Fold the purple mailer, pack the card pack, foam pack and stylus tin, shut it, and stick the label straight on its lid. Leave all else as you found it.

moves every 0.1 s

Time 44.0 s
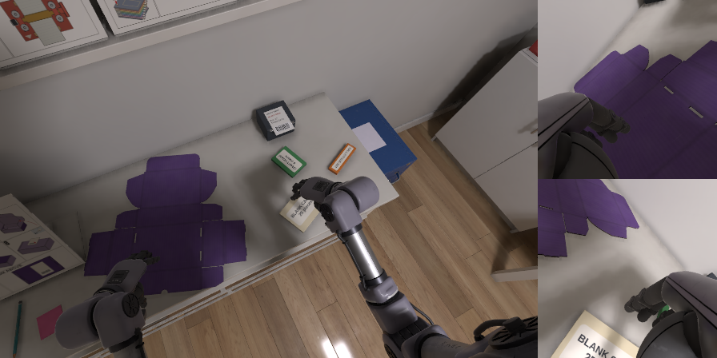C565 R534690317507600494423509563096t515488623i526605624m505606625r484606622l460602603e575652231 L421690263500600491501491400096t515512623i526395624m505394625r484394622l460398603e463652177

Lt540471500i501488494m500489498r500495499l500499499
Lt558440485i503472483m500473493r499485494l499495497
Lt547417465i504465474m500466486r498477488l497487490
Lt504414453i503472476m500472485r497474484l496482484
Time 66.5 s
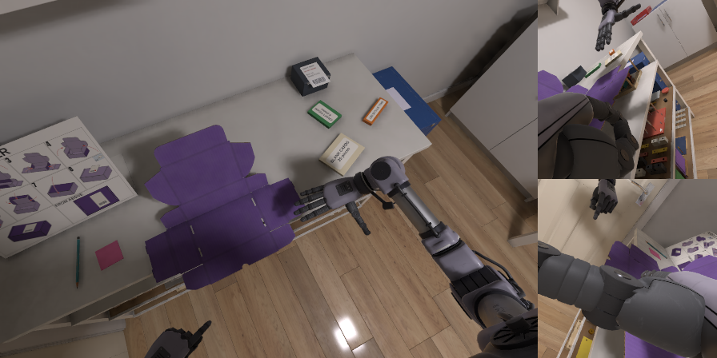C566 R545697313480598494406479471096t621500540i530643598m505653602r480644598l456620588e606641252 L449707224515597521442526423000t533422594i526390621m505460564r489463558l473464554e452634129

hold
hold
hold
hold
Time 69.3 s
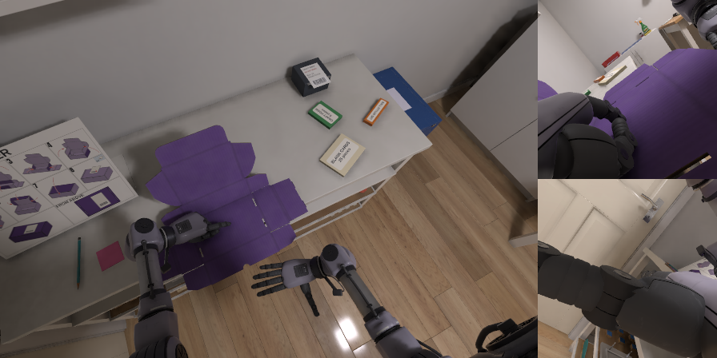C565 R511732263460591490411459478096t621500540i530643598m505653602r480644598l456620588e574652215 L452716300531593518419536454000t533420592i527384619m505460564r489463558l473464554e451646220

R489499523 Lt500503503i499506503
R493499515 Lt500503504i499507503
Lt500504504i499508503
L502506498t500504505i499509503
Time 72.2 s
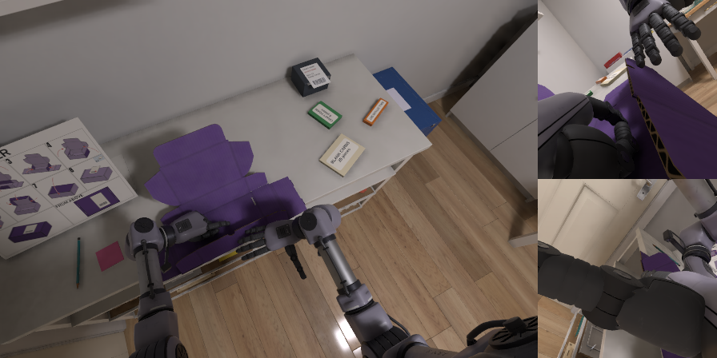C565 R502712288478597495405478476096t621500540i530643598m505653602r480644598l456619589e560654225 L453715301532593518420537453000t533423595i527389621m505460564r489463558l473464554e451646220

R494508514 Lt500502502i498517505
R497505507
hold
hold
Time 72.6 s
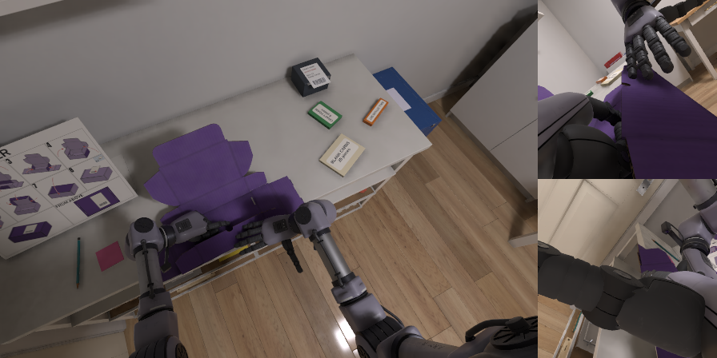C565 R501713291479598496405478476096t621500540i530643598m505653602r480644598l456621588e559654228 L452715301532593518420537453000t533423595i527389621m505460564r489463558l473464554e451646220

R504496491498501500500
R508492480498501502500 Lt500501502
R511495473497501504500
R511500472497501505500
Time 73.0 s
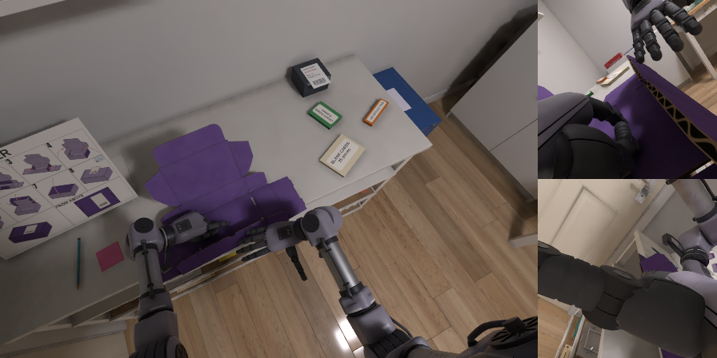C565 R503711284475597494406474476096t621500540i530643598m505653602r480644598l456620588e563654222 L452715301532593518420537453000t533422595i527389621m505460564r489463558l473464554e451646220

R509504476498500505500 Lt500501501
R509507481498500504500 Li498518504
R513506489499500503500
R520504496
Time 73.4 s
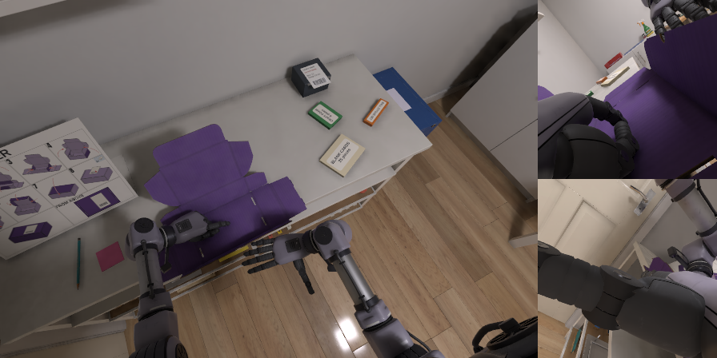C565 R508712277469595493408468477096t621500540i530643598m505653602r480644598l456620588e571653216 L453715301532593518420537453000t533422595i526390621m505460564r489463558l473464554e451646220

R530499508500500499500 Lt500501501
R537493520500500497500 Li498518505
R540490525500500496500
R539490525501500496500
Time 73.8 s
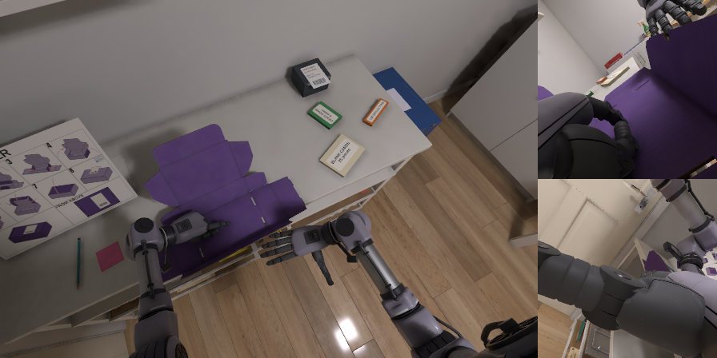C565 R523710284472596493407471477096t621500540i530643598m505653602r480644598l456620588e587651224 L453715301532593518420537453000t533422595i526390621m505460564r489463558l473464554e451646220

R536492522501500496500 Lt500501500
R530493519501500497500
R518496511500500498500
hold
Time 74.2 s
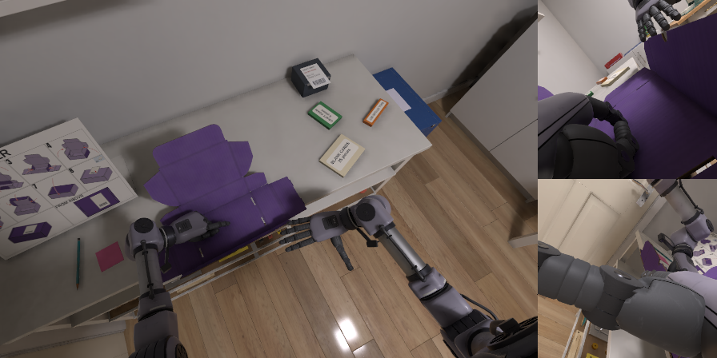C565 R535707293476597494406476477096t621500540i530643598m505653602r480644598l456620588e600647232 L453715301532593519420537453000t533422594i526390621m505460564r489463558l473464554e451646220

Lt500500501
hold
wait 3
R500501498
hold
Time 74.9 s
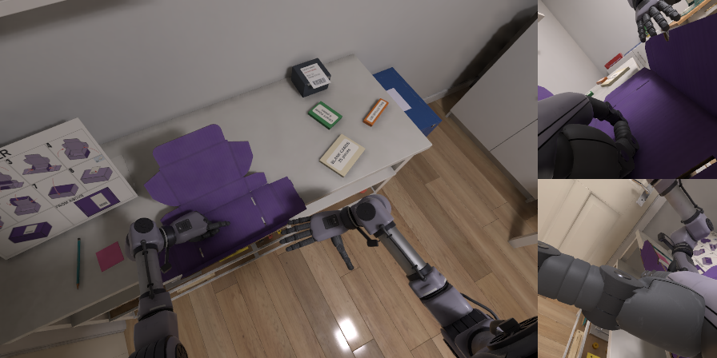C565 R535707292476597494406476477096t621500540i530643598m505653602r480644598l456620588e600647232 L453715301532593519420537453000t533422595i526390621m505460564r489463558l473464554e451646220

hold
R501501498 Li498519505
hold
Rt500502505i500499500m500499501
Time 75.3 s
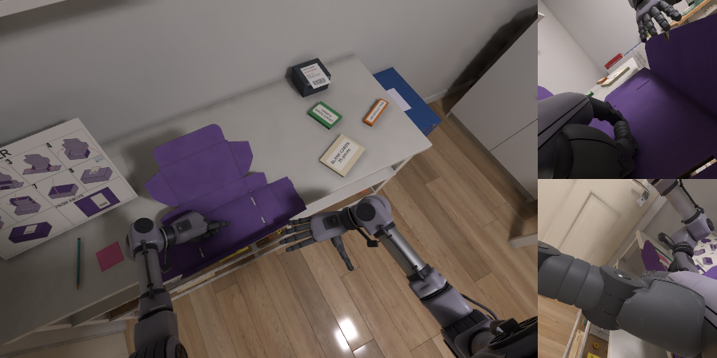C565 R535707292476597494406476477096t621501541i530642598m505653602r480644598l456620588e600647232 L453715301532593519420537453000t533422595i526390621m505460564r489463558l473464554e451646220

R500500499t492511531i499495505m500475518r501491509l500499500
Rt465530560i498483514m500419519r505451524l505478515
Rt434552558i497476517m500393479r509405503l514436511
Rt422563523i498482512m500421442r507407454l516420476
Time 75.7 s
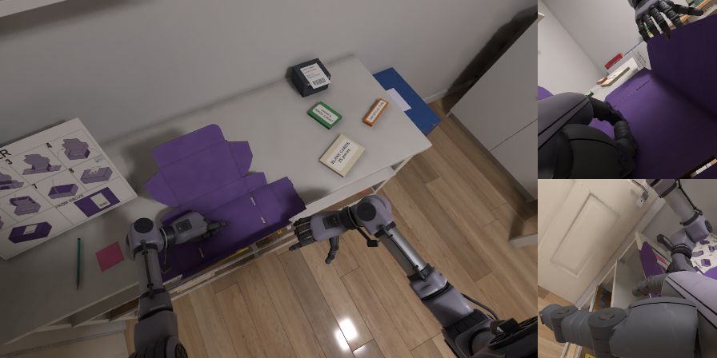C565 R535707292476597495406475477031t572540609i528621616m505552606r487566615l466574605e600647232 L453715301532593519420537453000t533422595i526390621m505460564r489463558l473464554e451646220

Rt446547495i499489506r503448438l512439454
Rt478521489i499492504m500497475
Rt495508494m500500493
Rt498505497r500500497l500500494
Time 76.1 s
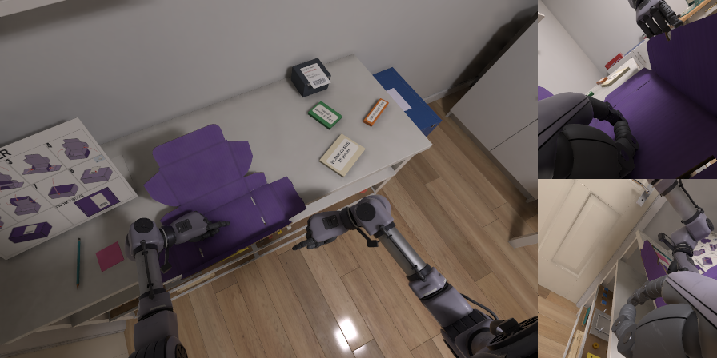C565 R535707292476597494406476477000t534574599i527612621m505540565r489538560l474535558e600647232 L453715301532593519420537453000t533422595i526390621m505460564r489463558l473464554e451646220

R497502506500499499500t498504496l500501496
R492504519500497498500 Lt500500499
R487505530501496498500t500501498l500501499
R488504533501496498500
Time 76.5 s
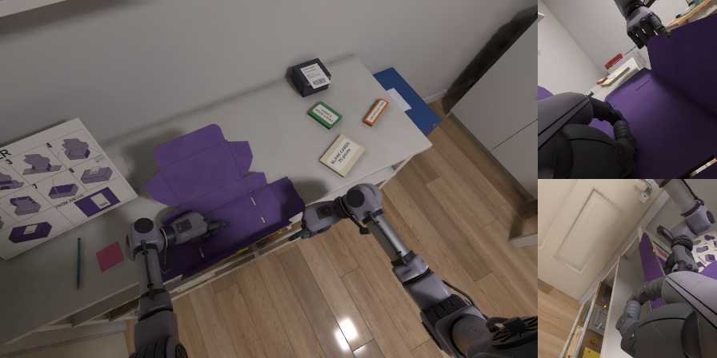C565 R531709302479598494406478472000t533578595i526610621m505540564r489537559l473536555e592650239 L453715301532593519420537453000t533422594i526390621m505460564r489463558l473464554e451646220

R489500531500496498500
R491493526 Lt500500501
R490490521
R487489518
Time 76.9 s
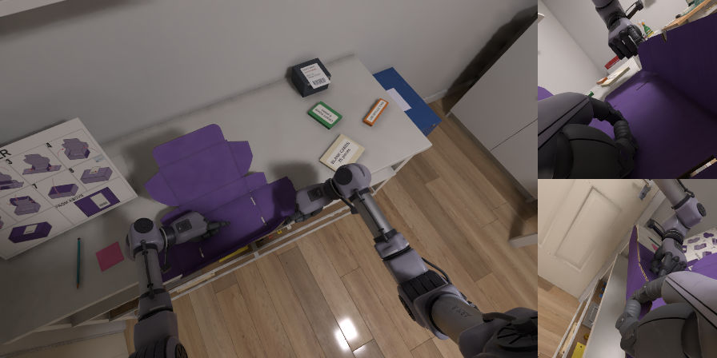C565 R526706313480598493407479470000t533578595i526610622m505540564r489537559l473536555e583650251 L453715301532593519420537454000t533422594i526390621m505460564r489463558l473464554e451646220

R482490514
R478491510i500501499
R476493504i500501499 Li498520505
R474494500
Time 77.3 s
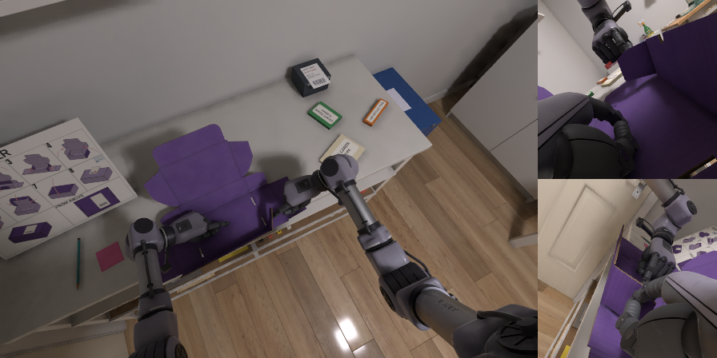C565 R516702317480598493407479470000t533578595i526608622m505540564r489537559l473536555e574651255 L453715301532593519420537454000t533422595i526390621m505460564r489463558l473464554e451646220

R474497494
R476499488i500503499
R480502482
R484506478
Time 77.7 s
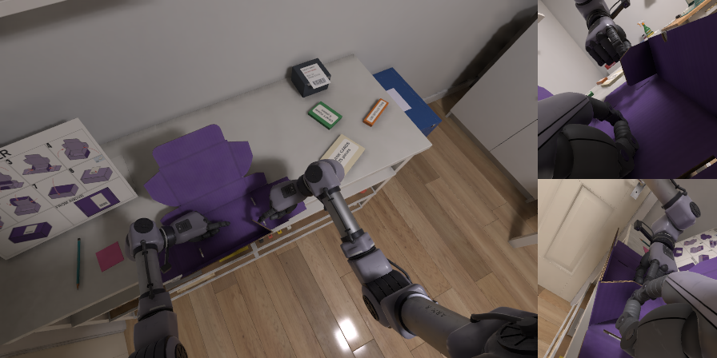C565 R507702312480598493407479470000t533578595i526610621m505540564r489537559l473536555e565652251 L453715301532593519420537454000t533422595i526390621m505460564r489463558l473464554e451646220

R489508475i500503499
R493509474
R496508479
R499504489500500500500
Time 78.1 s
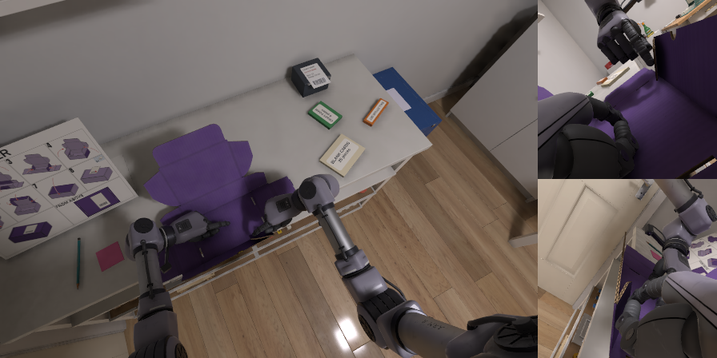C565 R504705303480598494407479470000t533578595i527612621m505540564r489537559l473536555e561654242 L453715301532593519420537453000t533422595i526390621m505460564r489463558l473464554e451646220

R500501497
Ri500499500
hold
R503498505
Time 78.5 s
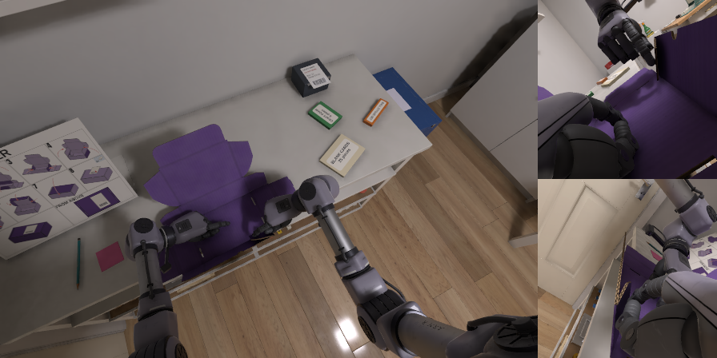C565 R504705303480598494407479470000t533578595i527611621m505540564r489537559l473536555e561654241 L453715301532593519420537454000t533422595i526390621m505460564r489463558l473464554e451646220

R506494517i500499501
R511492525
R517493525
R523496523500501500500
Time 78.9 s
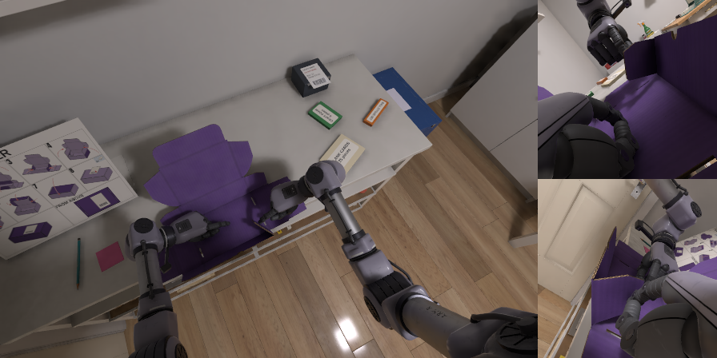C565 R509702314480598494407479470000t533578595i526610621m505540564r489537559l473536555e565653250 L453715301532593519420537454000t533422595i526390621m505460564r489463558l473464554e451646220

R529500523500503500500
R532503527500506500500
R534505533500510500500
R527506540500512500500
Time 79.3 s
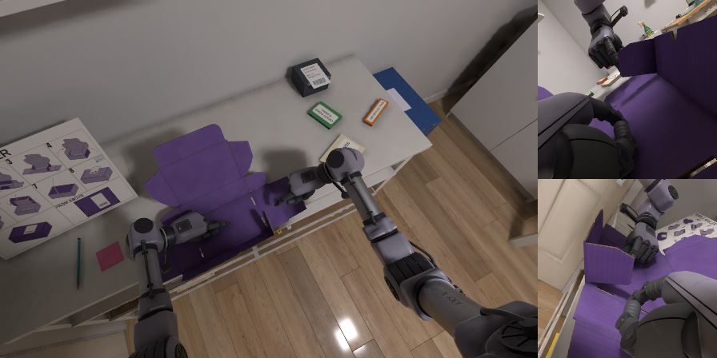C565 R521703326480598495404479479000t533578595i526610621m505540564r489537559l473536555e576649260 L453715301532593519420537454000t533422595i526390621m505460564r489463558l473464554e451646220

R514506546500513500500
R498505549500513500500
R486503549501512500500
R475505539501510500500
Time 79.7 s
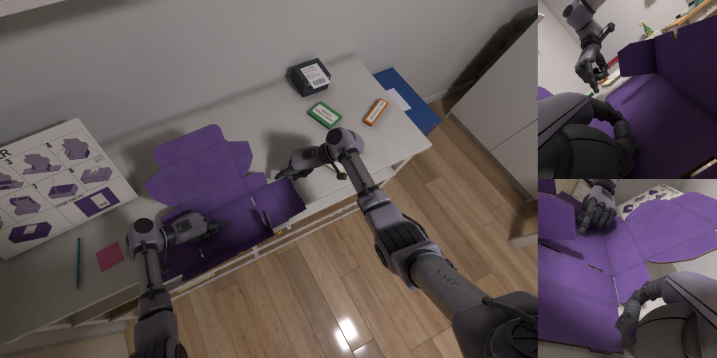C565 R521705349479598499402479499000t533578595i526610621m505540564r489537559l473536555e571643275 L453715301532593519420538454000t533422595i526390621m505460564r489463558l473464554e451646220

R467511523501510499500
R463515504501509499500
R464516487501508500500
R478509479501506500500
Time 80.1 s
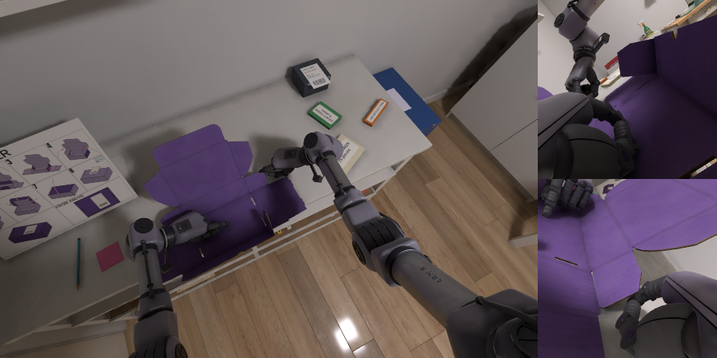C565 R506710350479598502403479511000t533578595i526610621m505540564r489537559l473536555e559642277 L453715301532593519420538454000t533422595i526390621m505460564r489463558l473464554e451646220

R498497478
R511488478
R511486477
R505486475
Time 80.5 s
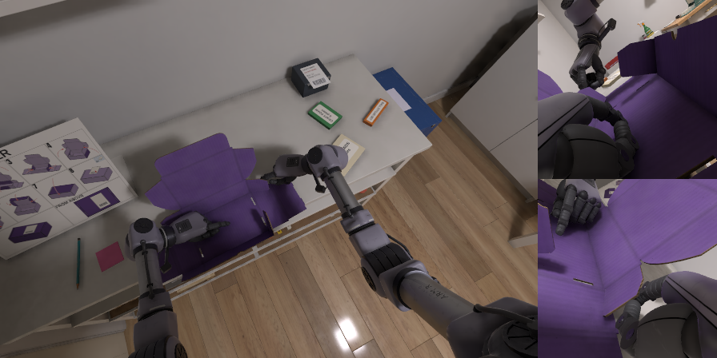C565 R510705341479598503403479513000t533578595i526610622m505540564r489537559l473536555e564648265 L453715301533593519420538454000t533422595i526390621m505460564r489463558l473464554e450646220

R499487474
R491489474i500500499
R484491475
R479495479
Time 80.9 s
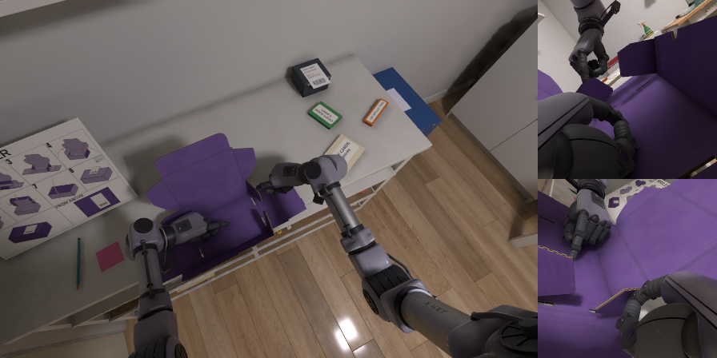C565 R505700331479598503403479513000t533578595i526608621m505540564r489537559l473536555e565652254 L453715301533593519420538454000t533422595i526390621m505460564r489463558l473464554e450646220

R476499484i500501500
R474503490i500501500
R473508496
R474511502i500502499 Li498519505
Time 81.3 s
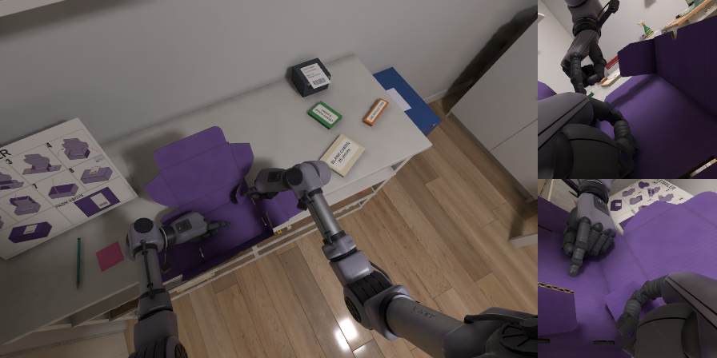C565 R494702328479598503403479512000t533578595i526608622m505540564r489537559l473536555e554652250 L453715301532593519420537454000t533422595i526390621m505460564r489463558l473464554e451646220

R476513506
R482510506
R492505502i500501500
Ri500501500
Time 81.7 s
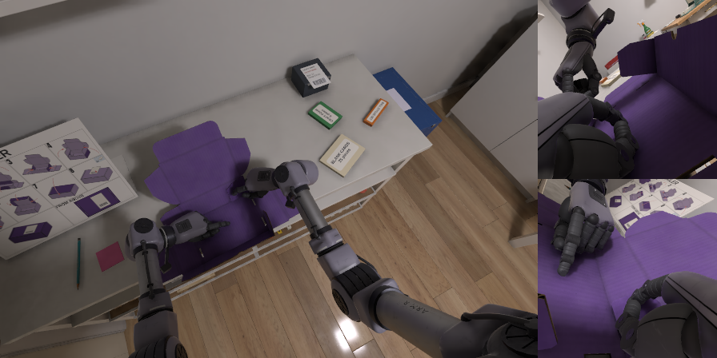C565 R487706330479598503403479512000t533578595i526610621m505540564r489537559l473536555e548650254 L453715301532593519420537454000t533422595i526390621m505460564r489463558l473464554e451646220

Li498520505
hold
R506497497
R517492494
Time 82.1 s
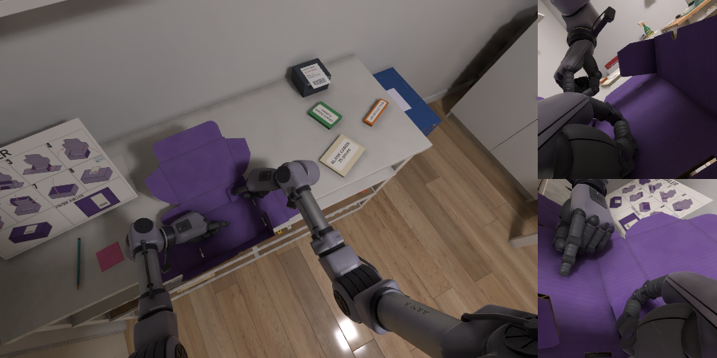C565 R489704330479598503403479512000t533578595i527611621m505540564r489537559l473536555e549650253 L453715301532593519420537454000t533422595i526390621m505460564r489463558l473464554e451646220

R527489493
R530490495i500500501
R530493501
R531497506499499500500i500499500
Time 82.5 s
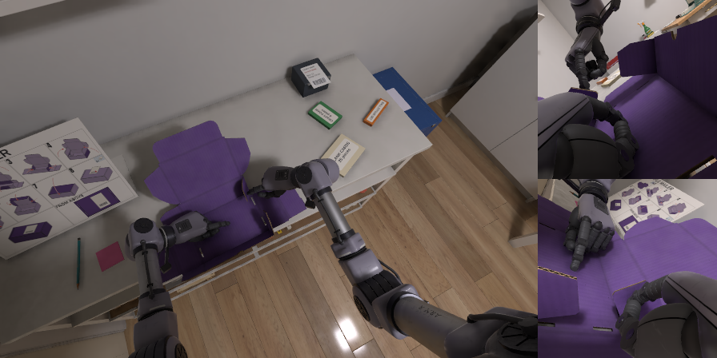C565 R502700329479598503403479512000t533578595i527611622m505540564r489537559l473536555e560652251 L453715301532593519420537454000t533422595i526390621m505460564r489463558l473464554e451646220

R534498504499497500500
R538498494499493500500
R534494488500489501500
R520488491500486503500
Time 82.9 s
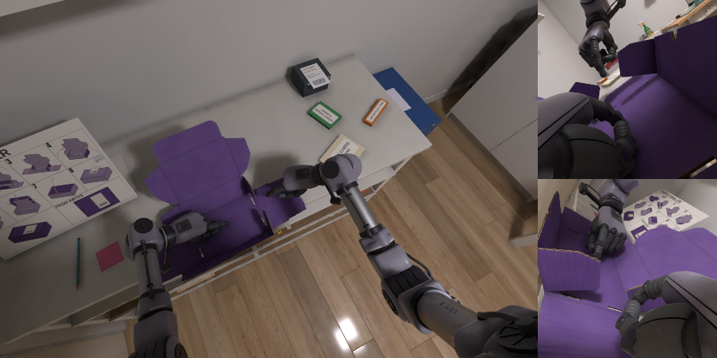C565 R516698327478598501402478500000t533578595i526610621m505540564r489537559l473536555e575651254 L453715301532593519420538454000t533422595i526390621m505460564r489463558l473464554e450646220

R506484496499484505500
R495481501498483507500
R489481503498484507500
R488483503498486506500
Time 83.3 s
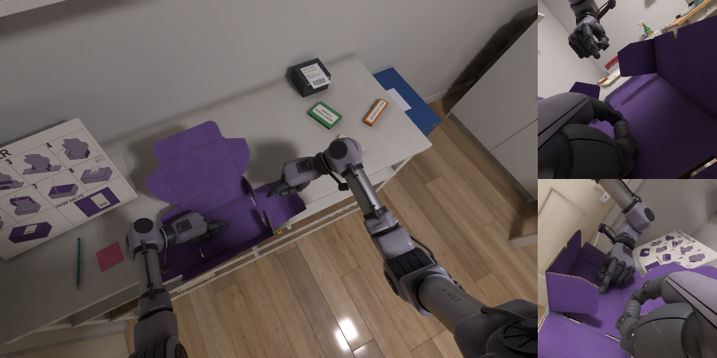C565 R514690328470595493408469477000t533578595i526610621m505540564r489537559l473536555e576648262 L453715301532593519420537454000t533422595i526390621m505460564r489463558l473464554e451646220

R491488501499490505500
R496494500499495503500
hold
hold
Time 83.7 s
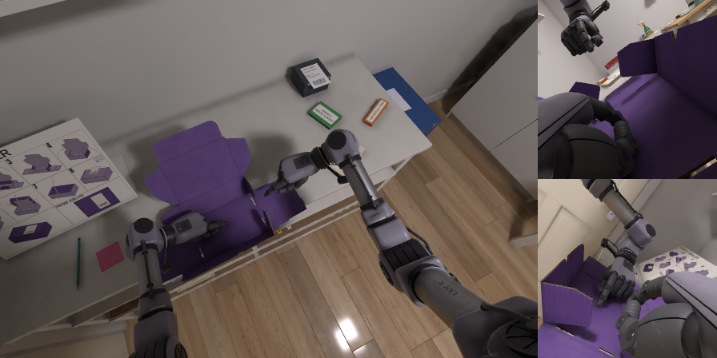C565 R512687328467594490411465471000t533578595i526610621m505540564r489537559l473536555e574646267 L453715301532593519420538454000t533422595i526390621m505460564r489463558l473464554e451646220

Li498520504
Rt500498502m500500501
Rt499485515i500499501m500498511r500498505l500500501
Rt493453531i500497503m500511541r501499527l501496514
Rt488427527i499493504m500542556r499521555l499507541 Li498520505
Rt485430512i500496502m500565545r496556555l492541552
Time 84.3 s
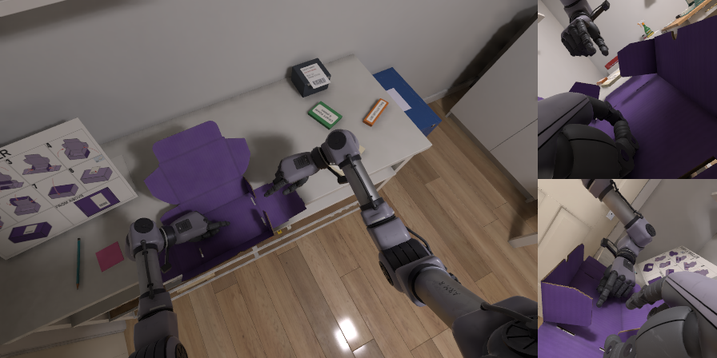C565 R512687328467594490411465471029t527535625i526608624m505550606r490536590l474532573e574646267 L453715301532593519420538454000t533422595i526390621m505460564r489463558l473464554e451646220

Rt488454499m500554520r495568532l486568531
Rt493478496m500526503l489553508 Li498520505
Rt497491498m500510499
Rr499507499l498509496
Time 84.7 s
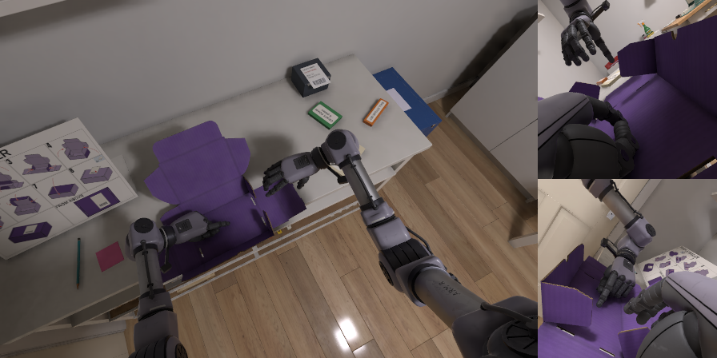C565 R512687328467594490411465471096t515489623i526603625m505603626r484603622l461597606e574646267 L453715301532593519420537454000t533422595i526390621m505460564r489463558l473464554e451646220

Rt513494498i501505498m500493500r501494500
Rt515490496i500499500m500485501r501486502l499506497 Li498519505
Rt515491496i500498501m500486501r501486502l499505497
Rt515495496m500486500r501487501l499504497
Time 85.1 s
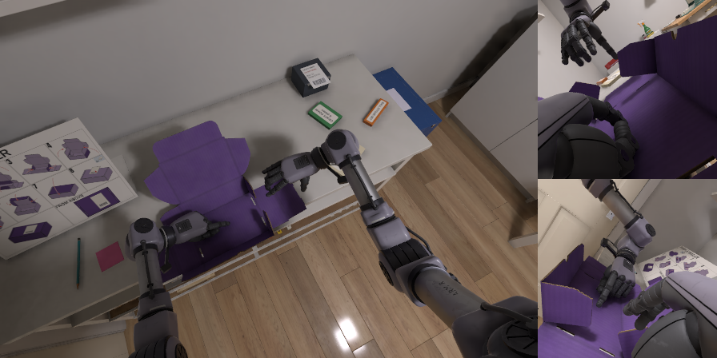C565 R512687328467594490411465471096t530480620i525600626m505592626r485592624l460603603e574646267 L453715301532593519420537454000t533422595i526390621m505460564r489463558l473464554e451646220

Rt515498497m500488499l499504497
Rt515499496i500498500r501494499l499504497
Rt515500496i500497501r500496498l499504497
Rt515500495i500496501r500496498l499504497
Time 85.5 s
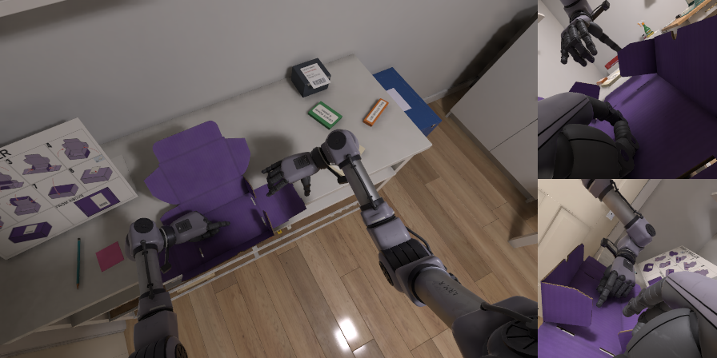C565 R512687328467594490411465471096t549478615i525599626m505581625r486583623l460605601e574646267 L453715301532593519420537454000t533422595i526390621m505460564r489463558l473464554e451646220

Rt515501495i500495501r500498499l499504497
Rt514502494i500499500
Rt514502494i500499500l499504497
Rt514503493i500498500l499504497
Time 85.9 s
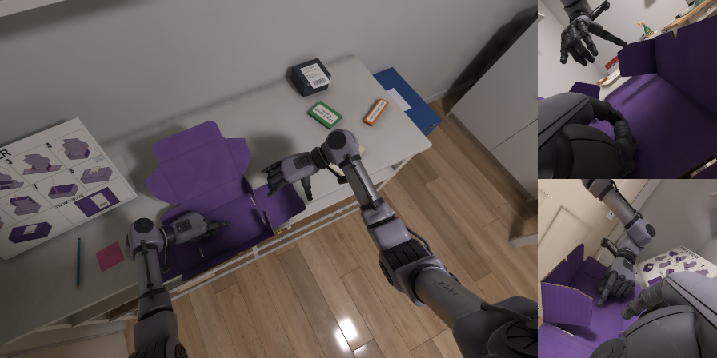C565 R512687328467594490411465471094t568479608i525596627m505580625r486581622l459606601e574646267 L453715301532593519420537454000t533422595i526390621m505460564r489463558l473464554e451646220

Rt514503492i500497500l499504497
R498501498t507501496l500502498
R484502495498498501500t507501495i500498500l500502498
R469504493495495502500t507502495i500497500
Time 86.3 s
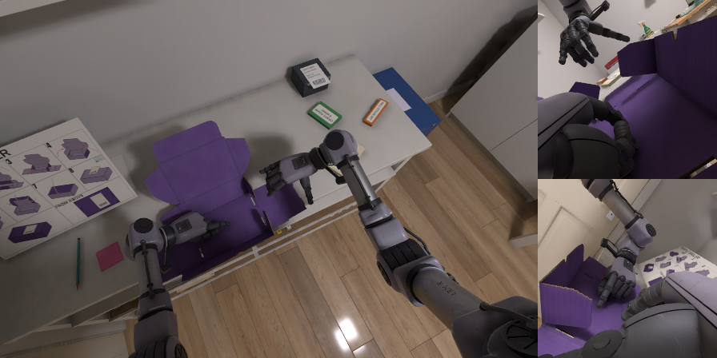C565 R509688327467594488411465471090t581482601i525593627m505580625r486581622l459606600e571647267 L453715301532593519420538454000t533422595i526390621m505460564r489463558l473464554e450646220

R460504492493494502500l499502498
R458504492493494502500t506502495i500497500
R459506491494495503500t506502495i500497500
R460509491494495503500t506503495l499502498
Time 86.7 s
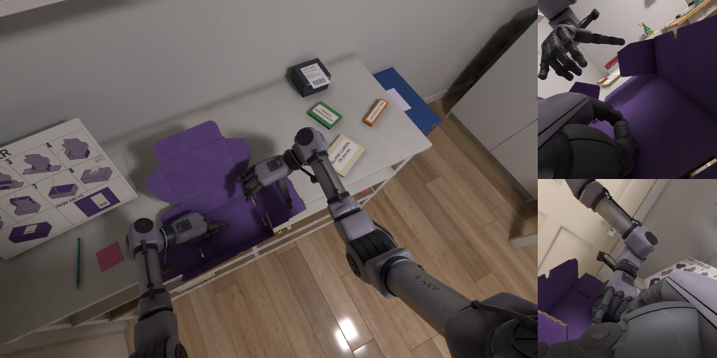C565 R491690324464590476416458467084t590485594i524589627m505580625r486581622l459606601e554644272 L453715301532593519420537454000t533422595i526390621m505460564r489463558l473464554e451646220

R471519495495496502500t506504496i500498500
R483528498t506504495i500498500
R494531499t506503495l499502499
R498529500500500500500t506501494i500498500
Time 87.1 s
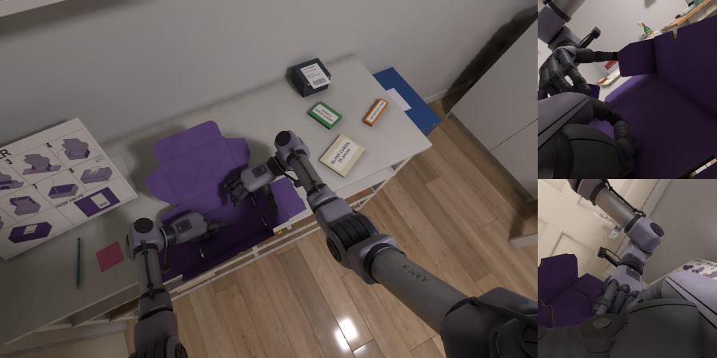C565 R482700322464588470418455466079t598490588i524586627m505580625r486581622l460605601e544638279 L453715301532593519420537454000t533422595i526390621m505460564r489463558l473464554e451646220

R501522500t505501494
R502515497t505501493l500502498
R504511492t505500493l500502498 Li498520505
R504507488t505502494i500499500l499504497
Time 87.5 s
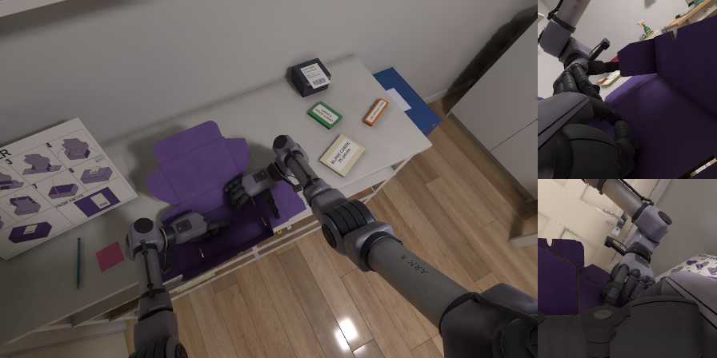C565 R483707321463588470418454466077t604491580i524585627m505580625r486581622l459608599e542634283 L453715301532593519420537454000t533422595i526390621m505460564r489463558l473464554e451646220

R505506486t505503494l499504497
R505505486t505503494l499503498
R505505486t504503493l500502498
R505506485t504503493
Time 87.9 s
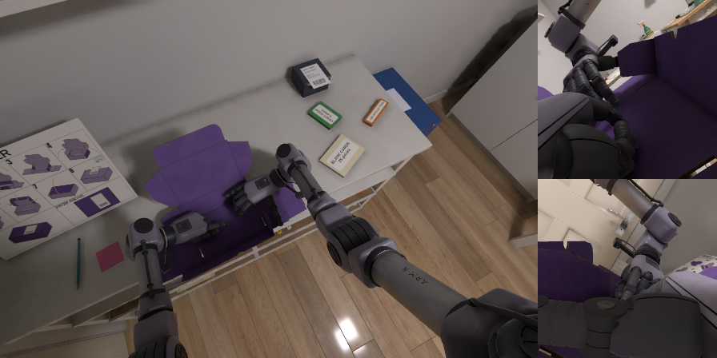C565 R484708317464589471418455465072t610496572i524584627m505580625r486581622l458613596e545640275 L453715301533593519420538454000t533422595i526390621m505460564r489463558l473464554e451646220

R505508486t504502493l500502498
R504511488t504505494l500502498
R503514492t504504494
R502516494t503503493
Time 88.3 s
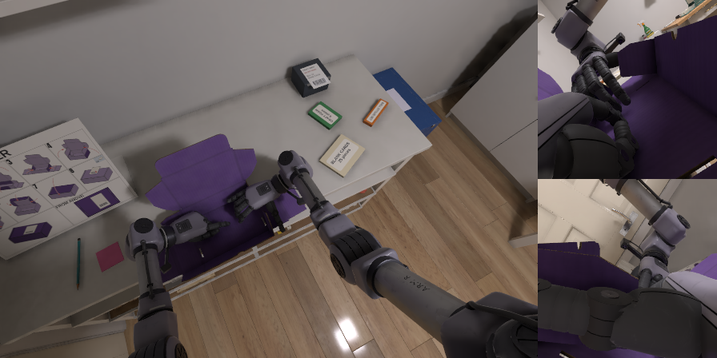C565 R485711313463589473418455464068t615500563i524584627m505580625r486581622l458611597e547643271 L453715301533593519420538454000t533422595i526390621m505460564r489463558l473464554e451646220

R502512495t503502492
Rt503503493m500499501l500502498
Rt503504493
R501509495t503503493 Li498519505
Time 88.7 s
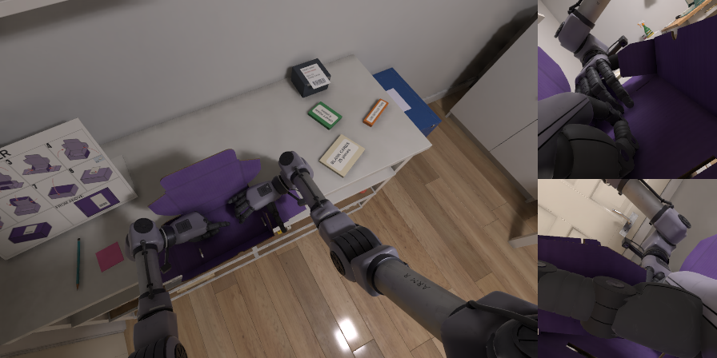C565 R486712313462588473419454464065t619503554i524584627m505583624r486581622l459610598e547643272 L453715301533593519420538454000t533422595i526390621m505460564r489463558l473464554e450646220

Rt502503493l500502498
Rt502503494
L500505497499500502500
Rl500502498 L500499499500500501500
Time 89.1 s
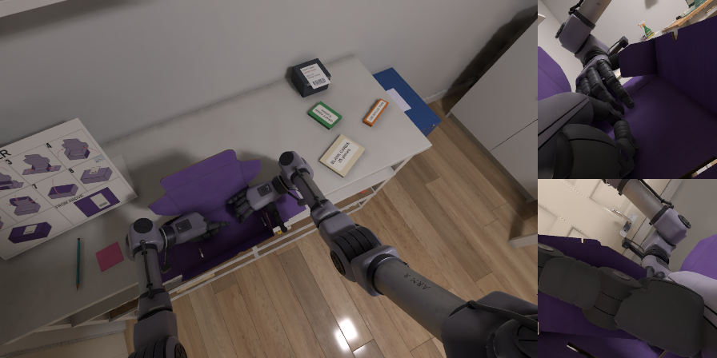C565 R486712313462588473419454464062t622507546i524584627m505583624r486581622l459609599e547643272 L453715301534592519420539454000t533422595i526392622m505460564r489463558l473464554e450646220

L499489499499500501500
Rm500499501 L498478498i498516503
Rl500502498 L497469497499499502500
Rr500499500 L494467494499499502500i501490498
